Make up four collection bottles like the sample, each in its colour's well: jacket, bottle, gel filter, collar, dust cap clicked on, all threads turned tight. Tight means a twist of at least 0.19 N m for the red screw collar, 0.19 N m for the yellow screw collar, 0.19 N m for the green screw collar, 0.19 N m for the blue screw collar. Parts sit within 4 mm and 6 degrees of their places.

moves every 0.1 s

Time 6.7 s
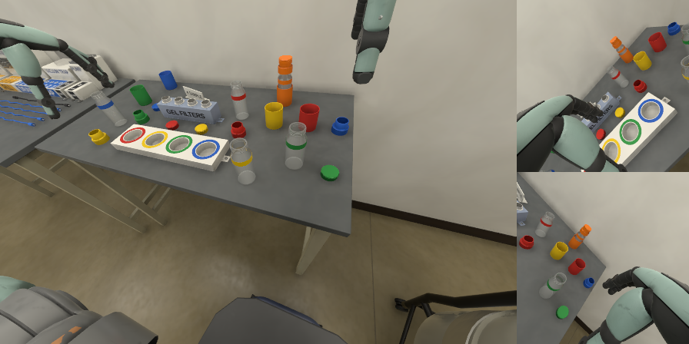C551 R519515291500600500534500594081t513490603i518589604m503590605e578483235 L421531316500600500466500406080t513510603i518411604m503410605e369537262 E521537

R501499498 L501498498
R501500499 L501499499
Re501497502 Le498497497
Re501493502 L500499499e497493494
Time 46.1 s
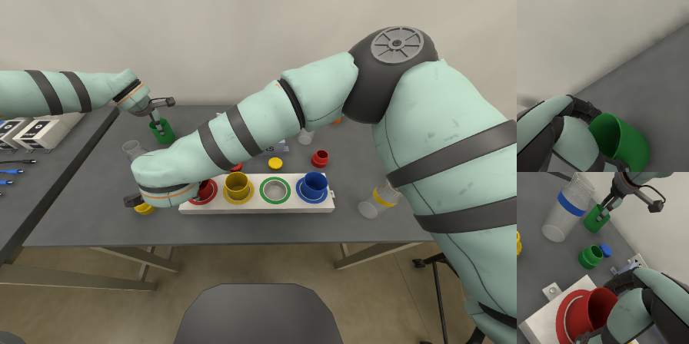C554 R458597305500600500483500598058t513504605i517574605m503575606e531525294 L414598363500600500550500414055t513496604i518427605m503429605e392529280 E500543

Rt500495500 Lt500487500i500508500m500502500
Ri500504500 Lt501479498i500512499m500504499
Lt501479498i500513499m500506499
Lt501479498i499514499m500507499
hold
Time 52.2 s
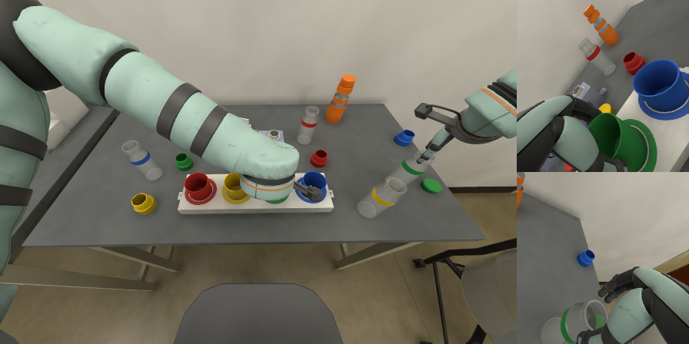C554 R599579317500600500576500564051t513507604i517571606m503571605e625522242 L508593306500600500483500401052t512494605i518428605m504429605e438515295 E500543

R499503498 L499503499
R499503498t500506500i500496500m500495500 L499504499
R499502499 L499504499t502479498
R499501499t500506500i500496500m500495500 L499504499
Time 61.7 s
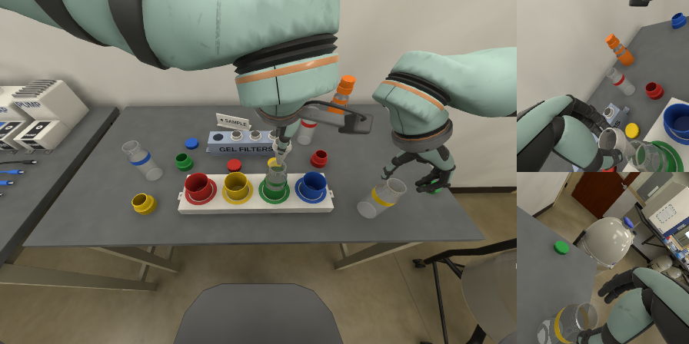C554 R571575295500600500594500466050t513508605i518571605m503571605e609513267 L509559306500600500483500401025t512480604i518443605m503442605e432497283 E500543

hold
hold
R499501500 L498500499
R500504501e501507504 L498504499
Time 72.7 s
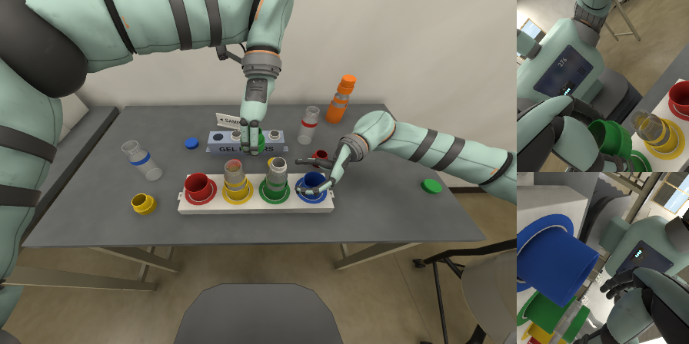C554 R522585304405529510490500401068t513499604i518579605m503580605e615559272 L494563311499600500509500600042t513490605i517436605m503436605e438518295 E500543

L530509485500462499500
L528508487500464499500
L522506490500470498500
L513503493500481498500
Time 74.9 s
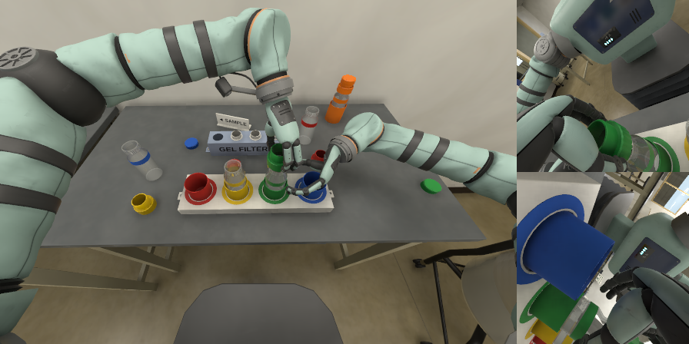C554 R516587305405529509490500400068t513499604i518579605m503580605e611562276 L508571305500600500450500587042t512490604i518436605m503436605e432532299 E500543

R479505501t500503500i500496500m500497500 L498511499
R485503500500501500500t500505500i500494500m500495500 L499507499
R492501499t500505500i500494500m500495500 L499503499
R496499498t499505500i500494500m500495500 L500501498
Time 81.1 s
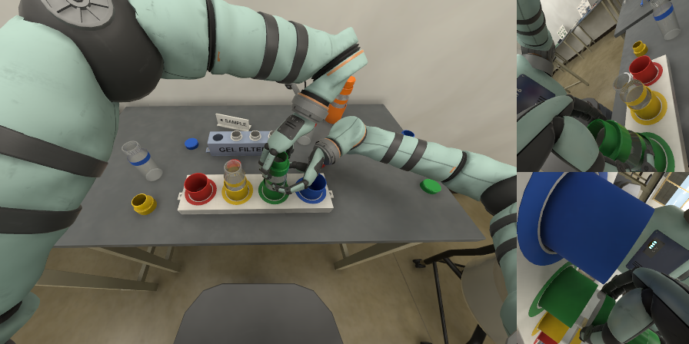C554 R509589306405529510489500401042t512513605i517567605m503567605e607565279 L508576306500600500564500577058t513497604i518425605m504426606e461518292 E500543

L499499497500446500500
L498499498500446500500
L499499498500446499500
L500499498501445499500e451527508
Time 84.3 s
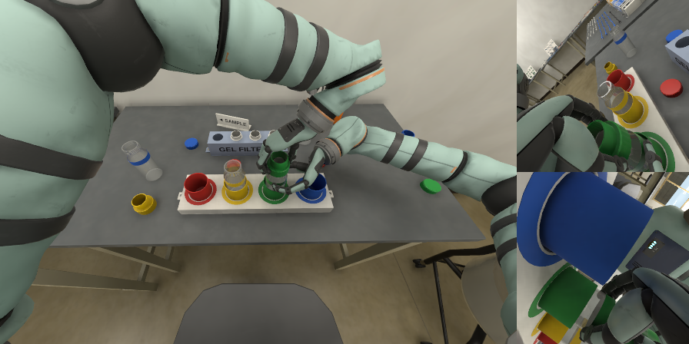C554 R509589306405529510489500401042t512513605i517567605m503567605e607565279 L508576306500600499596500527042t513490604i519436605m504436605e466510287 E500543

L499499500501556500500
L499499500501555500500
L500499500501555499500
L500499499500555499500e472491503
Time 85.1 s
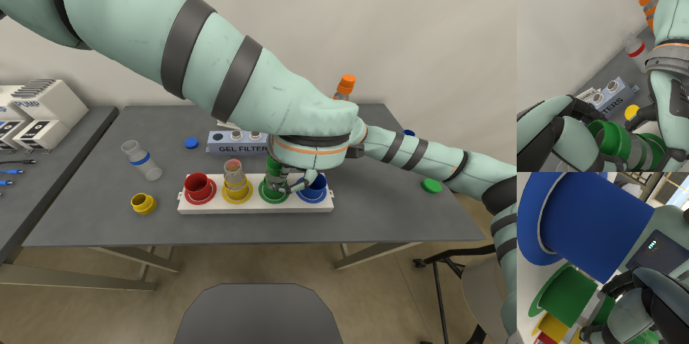C554 R509589306405529510489500401041t513513605i517567605m503567605e607565279 L509576306500600500514500401042t513491604i519436605m504436605e445499285 E500543

L500499498499551500500
L499499498500543499500
L499499498499533499500t500479497i499513498m500508499
L499498499499518499500t500494500i500504500m500502500
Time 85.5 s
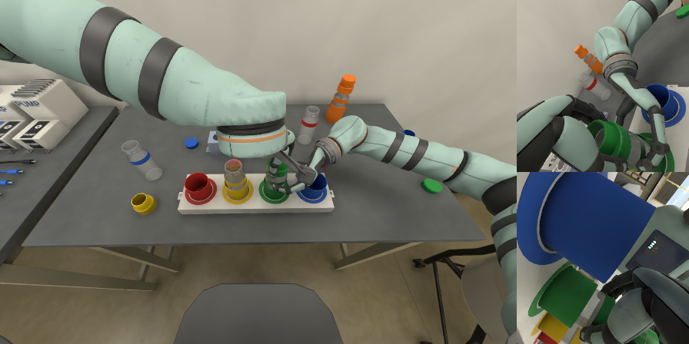C554 R509589306405529510489500401041t512513605i517567605m503567605e608565279 L509576306499600501449500414042t512490604i519436605m504435605e428504287 E500543

Lt500501500i500499500m500499500
Lt500501500
Lt500501500i500499500m500498500
Lt500502500i500498500m500498500
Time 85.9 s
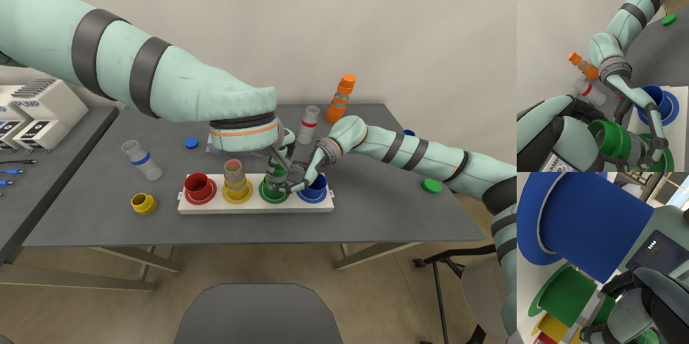C554 R509589306405529510489500401041t512513605i517567605m503567605e607565279 L509576306500600500445500416047t512493605i519434605m503433606e426505288 E500543

Lt500505500i500493500m500494500
Lt500505500i499491500m500493500
Lt500502500i499494500
L499498499
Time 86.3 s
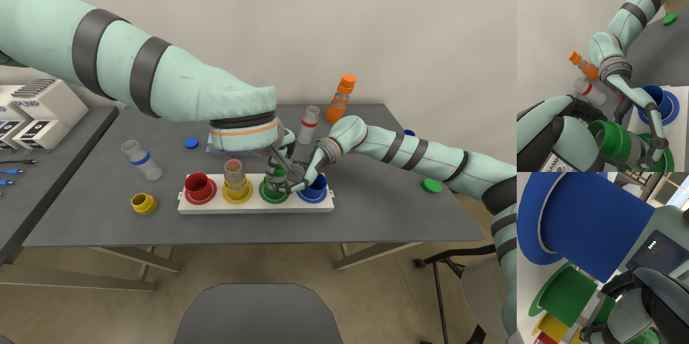C554 R509589306405529510490500401041t512513605i517567605m503567605e607565279 L509576306500600500445500416058t512497605i518426606m503427606e426505288 E500543

L499498499500493500500t500499500
L499499499500476500500
L499500499500460500500
L500500500500451500500
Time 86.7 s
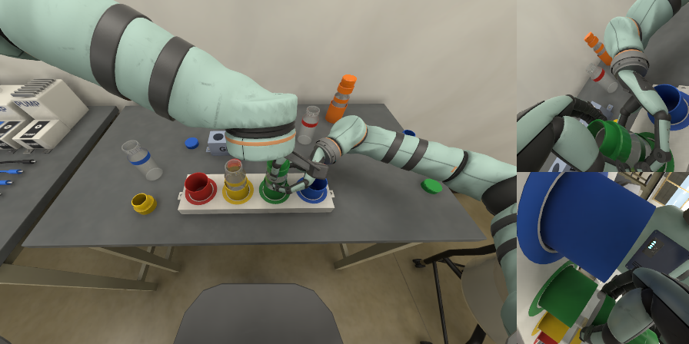C554 R509589306405529510490500401041t512513605i517567605m503567605e608565279 L509576306500600499476499403058t512496605i518426606m503426606e435502287 E500543

L500499500501446501500
L499498499501445501500
L498498499500445500500
L497498499500445500500
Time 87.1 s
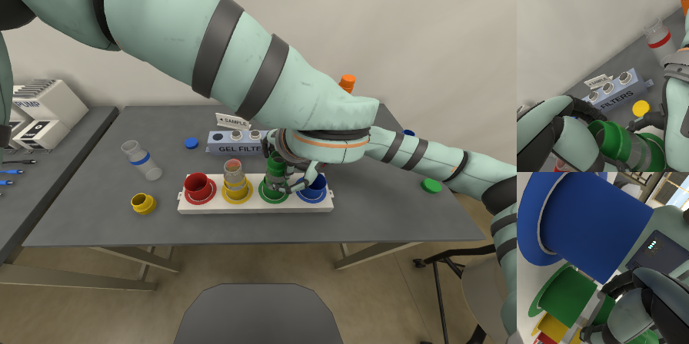C554 R509589306405529510490500401041t512513605i517567605m503567605e607565279 L508576307501600499556499417058t512496605i518426606m503426606e454500284 E500543

L497499499500445501500
L498499498500446501500e527518503
L499499498501446501500
L498499498501446500500
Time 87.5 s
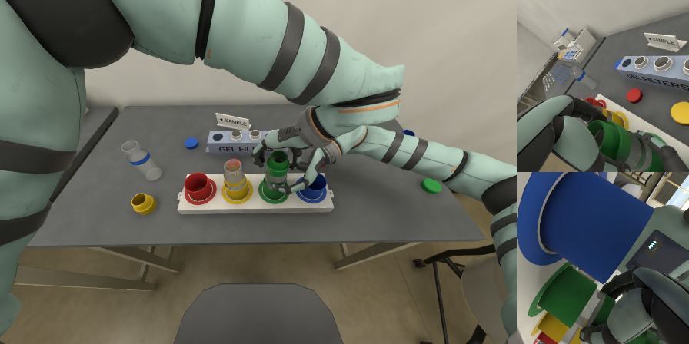C554 R509589306405529510490500401041t512513605i517567605m503567605e607565279 L508576306500600500599500488058t512496605i518426606m503426606e465506285 E500543

L498499498500446500500
L498499498500447500500
L498499497500447500500
L498499498500446500500
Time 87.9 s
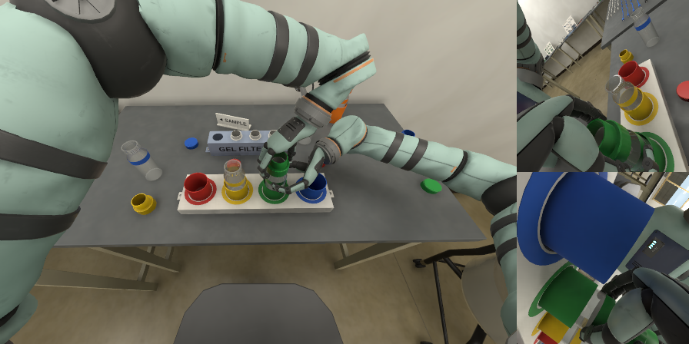C554 R509589306405529510490500401041t512513605i517567605m503567605e607565279 L508576306500600500576500565058t512496605i518426606m503426606e463516290 E500543

L499499498500446500500
L499499498500446499500e459532520
L499499498501446499500
L499499498500446500500
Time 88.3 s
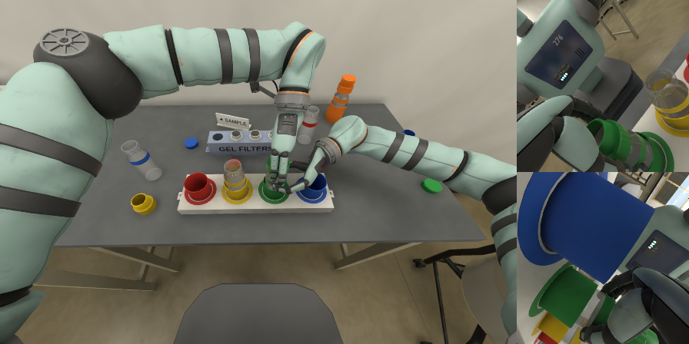C554 R509589306405529510489500401041t512513605i517567605m503567605e607565279 L508576305500600500512500599058t512496605i518426606m503426606e446528298 E500543

L500498497500446499500
L500498497501445499500
L500498498501445499500
L500499499500446499500
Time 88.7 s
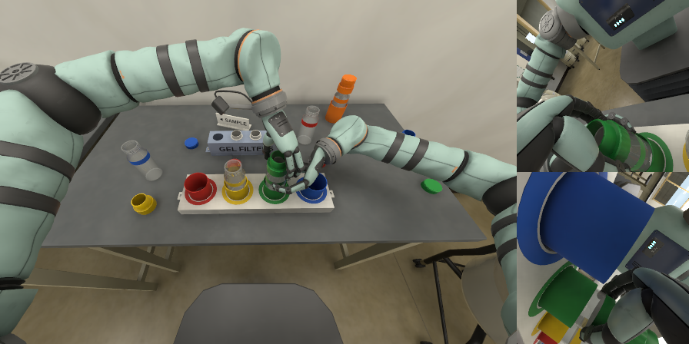C554 R509589306405529510490500401041t512513605i517567605m503567605e608565279 L508576305499600500427499568058t512496605i518426606m503426606e426536299 E500543

L501498499500449499500t500496500i500503500m500504500e466503492
L501498499501457498500i500504500m500505500
L501498498501470498500t500496500i500504500m500505500
L500498498500486499500t500496500i500504500m500505500
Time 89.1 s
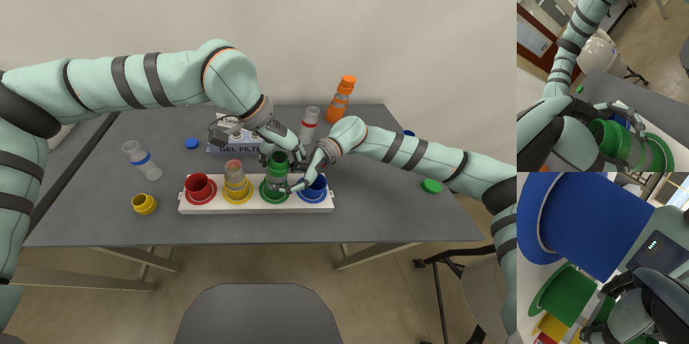C554 R509589306405529510490500401041t512513605i517567605m503567605e608565279 L509576305500600500401500510051t512493605i518429606m503430606e415535296 E500543

Lt500496500i500504500m500506500
Lt500496500i500504500m500506500
Lt500501500i500505500m500501500
Li500505500m500500499
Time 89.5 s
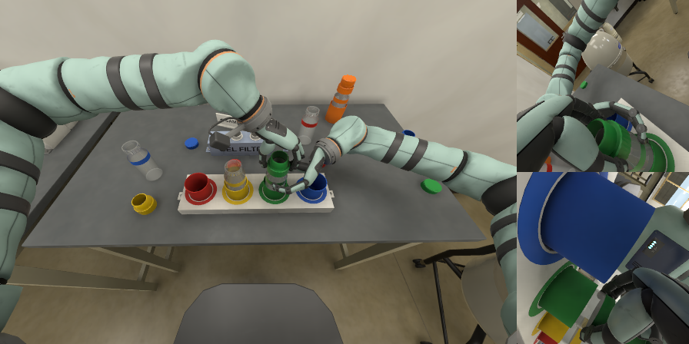C554 R509589306405529510490500401041t512513605i517567605m503567605e607565279 L509576305500600500400500507046t512492605i518433606m503434606e414535295 E500543

Lt501496500i500502500m500503499
L500499498500507500500t501484499i500507499m500506499
L499499498500524501500t502474496i500513497m500509498
L498499498500539501500t502471494i499517496m500510497
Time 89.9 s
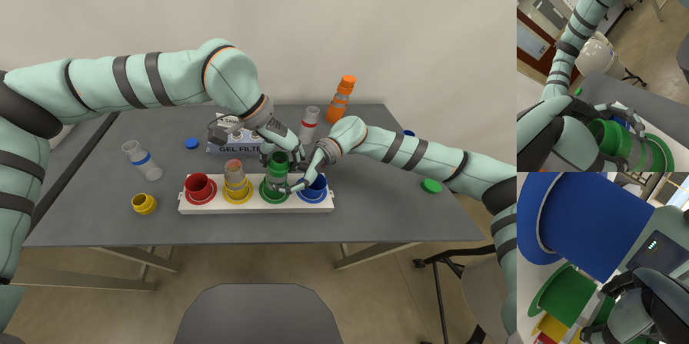C554 R509589306405529510489500401041t512513604i517567605m503567605e608565279 L509576305500600500403500524043t513491605i518435606m503435605e416536297 E500543

L499499499500549500500t501471493i499518496m501512497
L499499499500554500500
L499499498500555499500
L499499498501555499500
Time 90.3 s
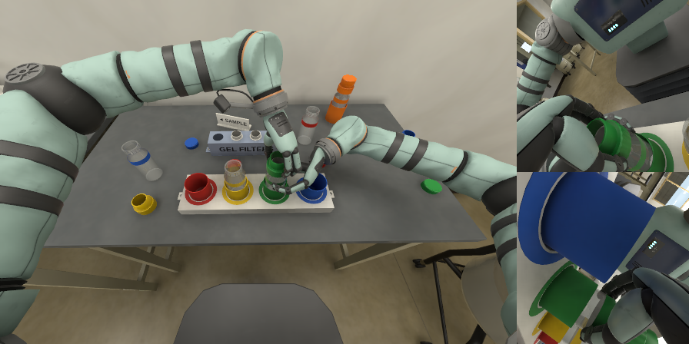C554 R509589306405529510489500401041t512513604i517567605m503567605e607565279 L508576305500600499449501586042t513490605i517435605m503436605e432535299 E500543

Rt504532490i500479495m499488497 L499499499501555500500
L498499499501555501500
L498499499501554500500
L498499500501554500500
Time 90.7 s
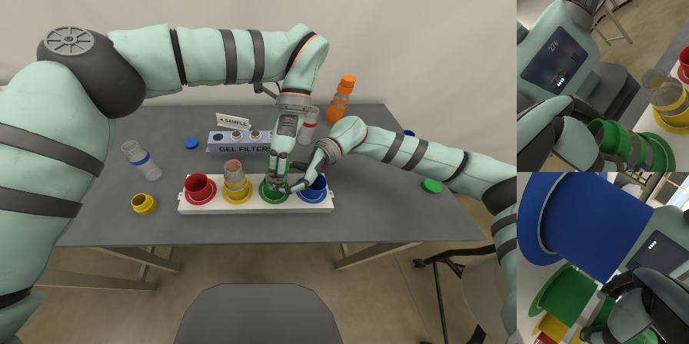C554 R509589306405529510489500401041t512513604i518567605m502567605e607565279 L508577305501600499529501596042t513490605i517435605m503436605e453525296 E500543

L498499500502555500500
L498499500502556500500
L498499500502556501500
L498499501501555501500
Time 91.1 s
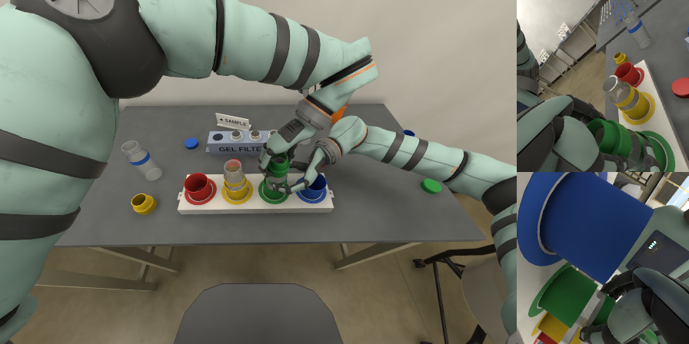C554 R509589306405529510489500401041t512513604i518567605m502567605e607565279 L508577306500600499591500542042t514490605i517435605m503436605e465513288 E500543

L499498501501555500500
L499499501501556500500
L499499500501555499500t499472494
L500499500501554499500e477487500
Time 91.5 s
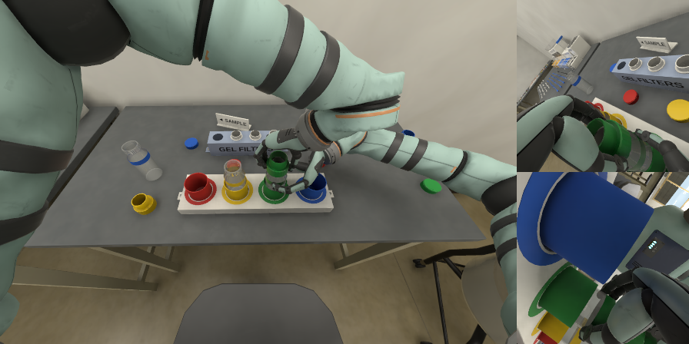C554 R509589306405529510489500401041t513513604i518567605m502567605e607565279 L508577306500600499592500460042t513490605i517435605m503436605e463504284 E500543

L500499500500555499500
L500499499500554500500
L500499498500554500500
L500499498500554499500
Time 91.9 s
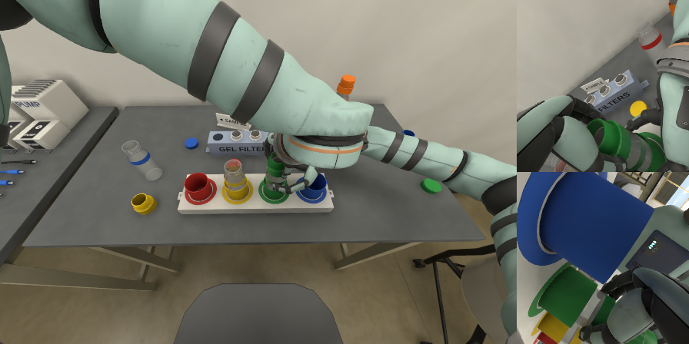C554 R509589306405529510489500401041t513513604i518567605m502567605e607565279 L509577307499600500530500405042t512490605i517435605m503436605e449500285 E500543

L500499498499554499500
L500499498499550499500
L499499498500542499500
L499498498500529499500t501482497i500511498m500507498
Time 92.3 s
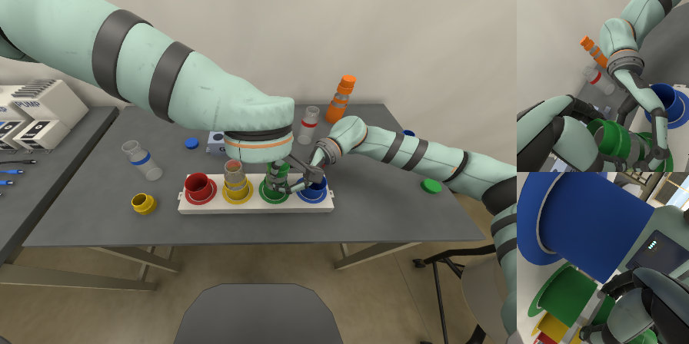C554 R509589306405529510489500401041t513513604i518567605m502567605e608565279 L509577306500600500457500410042t512490605i517435605m503436605e430504287 E500543

L500498499499514500500t500497500i500502500m500501500
L500498499499504500500t500501500i500499500m500499500
Rt502532491i500478495m501489498 Lt500501500i500499500m500499500
Lt500501500i500498500m500498500
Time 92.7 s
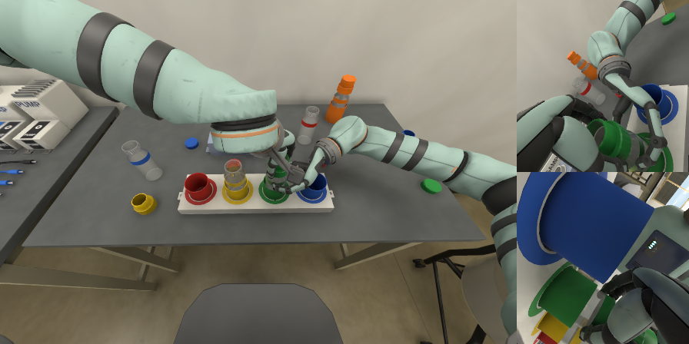C554 R509589306405529510489500401041t513513604i518567605m502567605e607565279 L509577306500600500445500416046t512492605i518433606m503434606e426505288 E500543

L499498499t500502500i500498500m500498500
Lt500506500i500493500m500493500
Lt501505500i500493500m501492500
Lt501503500m501494500
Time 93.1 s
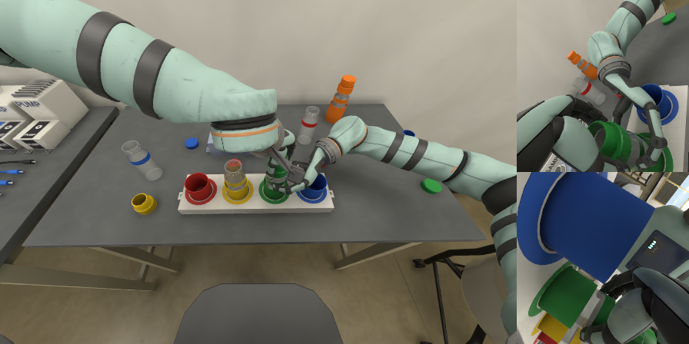C554 R509589306405529510490500401042t512513605i519567605m503567606e607565279 L509577306500600500445500416057t512497605i518427606m503428606e427505288 E500543

Lt501500500
L499498499t500499500
L499498499500491500500
L498500499500473500500
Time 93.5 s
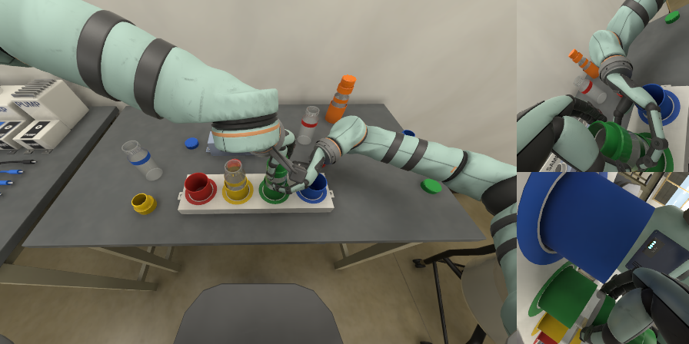C554 R509589306405529510490500401042t512513605i519567605m503567606e608565279 L509576306500600499450499413059t513497605i518425606m504425606e428504288 E500543

L499501499501458500500
L500500499501449500500
L499499500500445501500
L498498500500443501500
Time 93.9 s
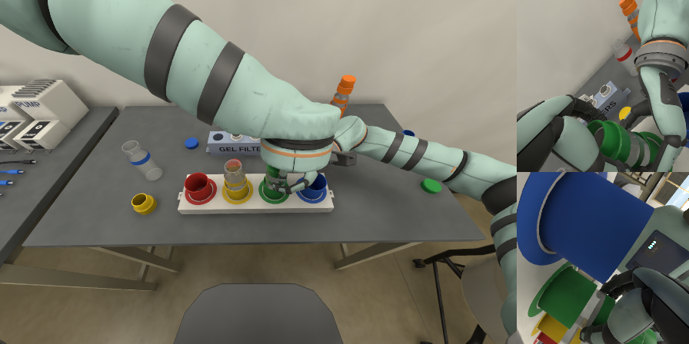C554 R509589306405529510490500401042t512513605i519567605m503567606e607565279 L509577307500600499521499402059t513497605i518425606m504425606e446500286 E500543

L498498499501443501500e542507497
L497499498501444501500
L497499498501444500500
L498498499501444500500
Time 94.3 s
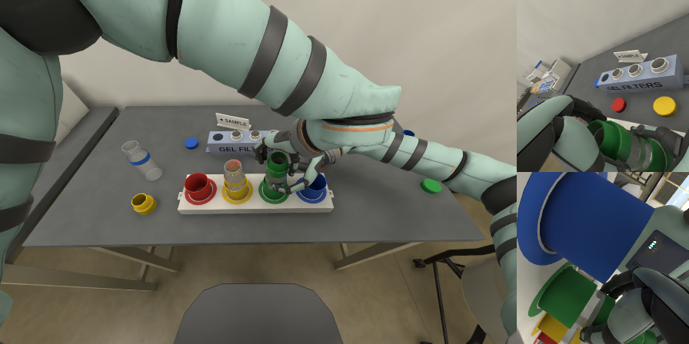C554 R509589306405529510490500401042t512513605i519567605m503567606e607565279 L508577306500600500589500454059t513496605i518425606m504425606e462504285 E500543

L499499498500445500500
L498499498500445500500
L498499498500445500500
Rt504532490m500488497 L498499498500445500500
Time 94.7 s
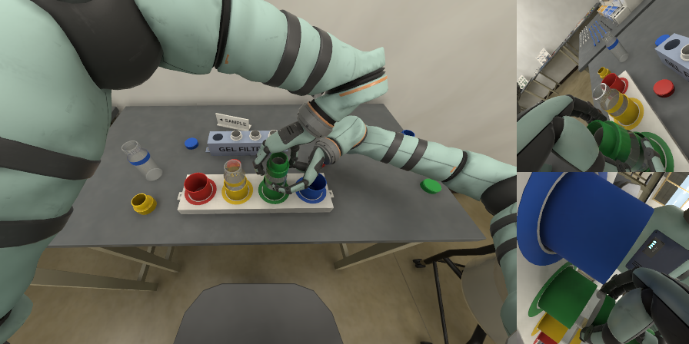C554 R509589306405529510490500401042t512513605i519567605m503567606e607565279 L508577306500600500593500538059t513496605i518425606m504425606e466512288 E500543

L498499498500445500500e480529521
L499499498500445500500
L499500497500445500500
L499499497500444500500
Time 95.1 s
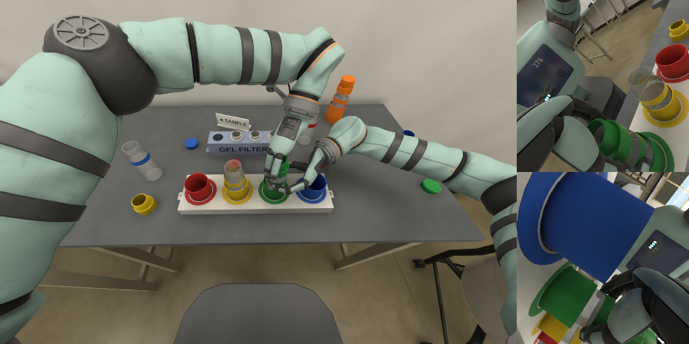C554 R509589306405529510489500401042t512513604i519567605m503567606e607565279 L508577305499600500532500595059t513496605i518425606m504425606e453525296 E500543

L499499498500444499500
L499499498501444499500
L500498498501444500500
L501498498500444499500
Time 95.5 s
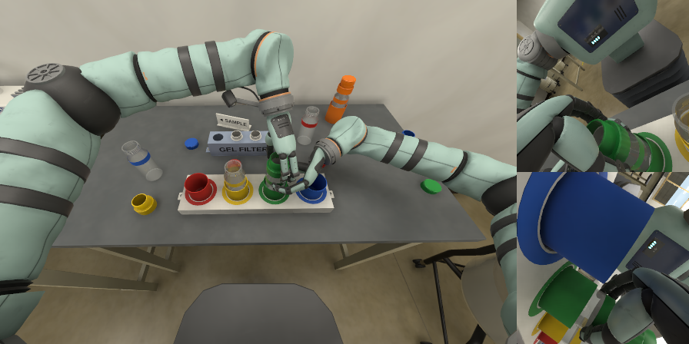C554 R509589306405529510490500401042t513513604i519567605m503567606e607565279 L508577305498600500448499586059t513496605i518425606m504425606e432537300 E500543

L501498498500449498500t500496500i500504500m500505500
L500498498500458499500
L500498498500471499500t500496500i500504500m500505500
L501498498501486499500t500496500i500504500m500505500
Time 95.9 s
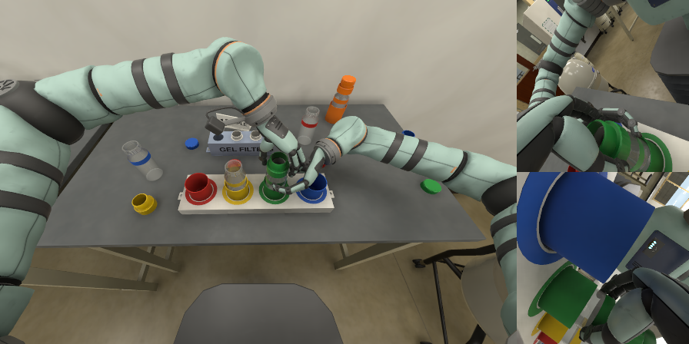C554 R509589306405529510490500401042t513513604i519567605m503567606e608565279 L509577305500600499407500538051t513493605i518429606m504430606e419540298 E500543

Lt500496500i500505500m500505500
L500499499t500501500i500505500m500506500
L499499499i500505500m500506500
Li500505500m500501500
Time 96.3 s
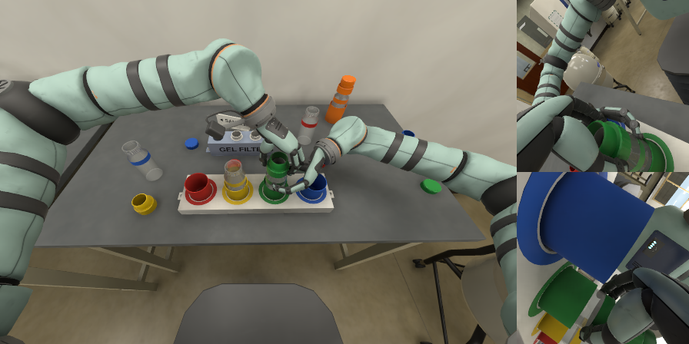C554 R509589306405529510490500401042t513513604i519567605m503567606e607565279 L509577305500600500406500535046t512493605i518435606m504435606e418539297 E500543

Li500506500m500499499
L499499499500509500500t501490499i500505499m500504498
L499499500500527500500t501478498i500511498m500509498
L499499500500542500500t501471494i499517495m500511497
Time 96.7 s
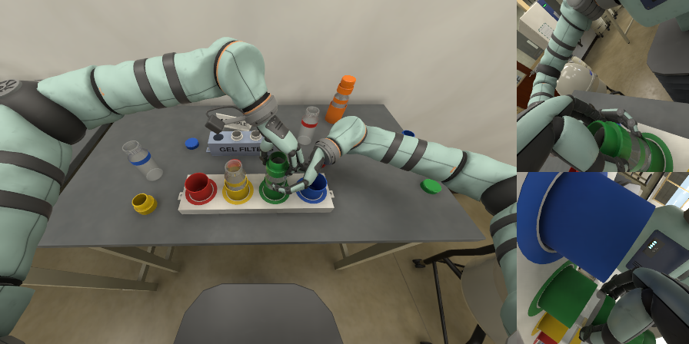C554 R509589306405529510489500401042t513513605i519567605m503567606e608565279 L509577305500600500415500552043t514492605i518436606m504436605e421540299 E500543

L499499500500551500500t501473495
L499499499500555500500t500472494i499519495m500513497
L499499499501556500500
L499499499501556500500
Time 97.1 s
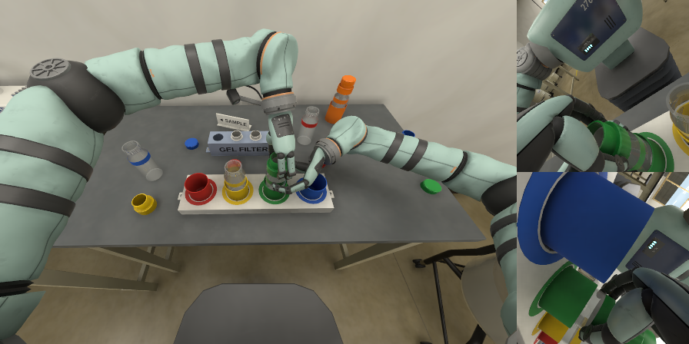C554 R509589306405529510489500401042t513513605i518567605m503567605e607565279 L508577305501600500479500598041t514490605i517437605m503436605e440533300 E500543

L499499499501556501500
L499499500501557501500
L499499500501557501500
L498499500501556500500
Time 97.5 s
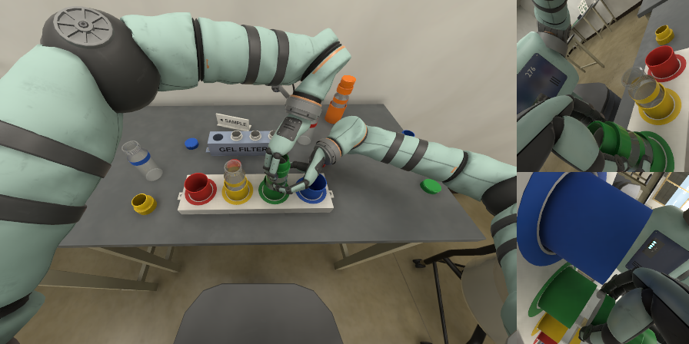C554 R510589306405529510489500401042t513513605i518567605m503567605e607565279 L508577306501600500561500579041t514491605i517437605m503437605e460520293 E500543

L498499500501556500500
L498499500501557501500
L499499501501557501500t498472494
L500499500501556500500
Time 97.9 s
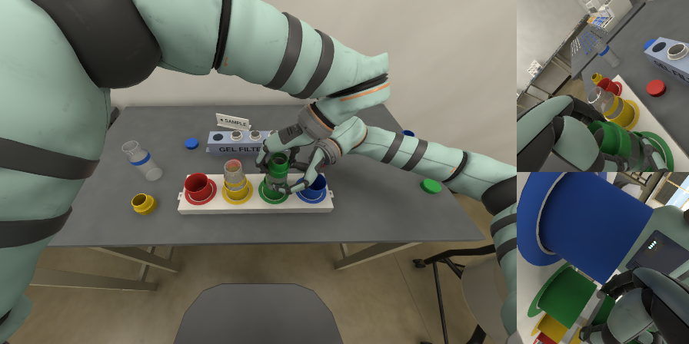C554 R509589306405529510490500401041t513513604i519567605m503567605e607565279 L508577306500600499600500506041t514491605i517437605m503437605e466509286 E500543

L500499500501556500500
L500499500501557500500e479486499
L500499499500557499500
L500499498500555499500
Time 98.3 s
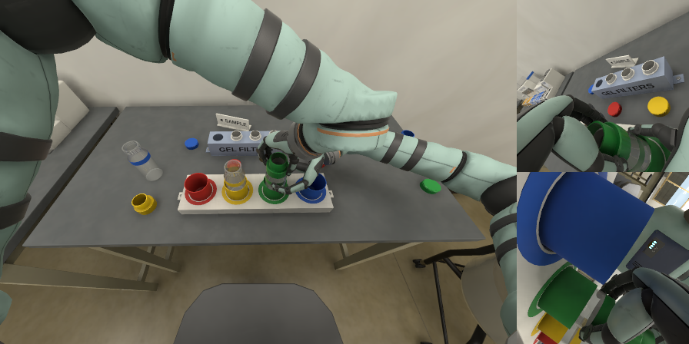C554 R509589306405529510489500401041t513513604i519567605m503567606e607565279 L508578307500600499569500428041t513491605i517437605m503436606e457502285 E500543

L500499498500551500500
L500499498500548500500
L500499498500545499500
L500499497500541499500
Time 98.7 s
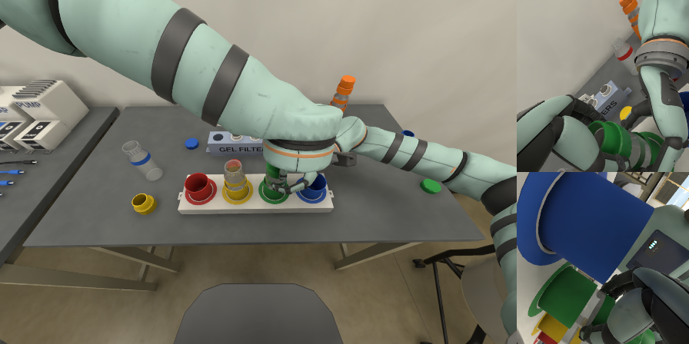C554 R509589306405529511489500401041t513513604i519567605m503567606e607565279 L509578307499600500503500400041t516491605i517437605m503437605e442501287 E500543

L500499497500537499500t494471493
L500499498500531499500
L499499498500520499500t489472493i501519495
R499499499500500500500t501530491i498476494m501487497 L499499499500493500500t485472493
